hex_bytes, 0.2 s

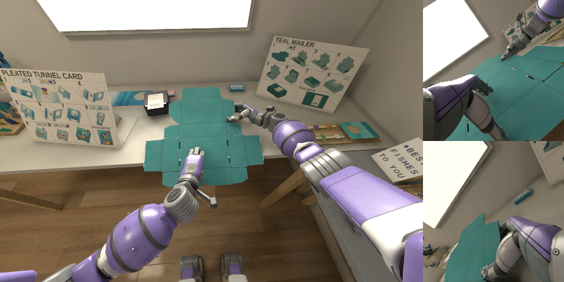R 81 464 507, -98 20 -2, 0 11 99, 65, tips 15 7 124, 21 87 126, 4 87 125, -12 87 122. L -47 521 258, 3 91 41, -7 41 -91, 96, tips 15 12 123, 21 -106 124, 4 -106 125, -12 -107 122. Base. Camera 1329, 0 80 59, 100 0 0

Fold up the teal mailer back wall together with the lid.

7EA7E881A8008008005268008008008008008008008008008008008007FC7EC7DA6DD8077FC000800800800800800800800800800800800800800800800
